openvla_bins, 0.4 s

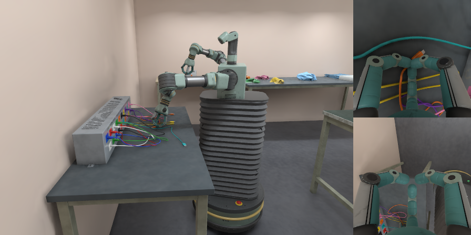R 81 -388 1971, -30 82 48, 77 50 -38, 13, tips 0 -14 132, 12 7 132, -13 8 133. L -137 58 1435, -36 93 -5, -66 -29 -70, 0, tips 0 4 133, 9 -5 133, -9 -5 133. Base. Camera 487, -2 -95 -30

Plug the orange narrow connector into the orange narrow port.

128 128 128 128 128 128 23 128 128 128 128 128 128 128 128 128 127 125 127 128 128 128 22 128 116 115 108 139 108 147 139 108 128 128 128
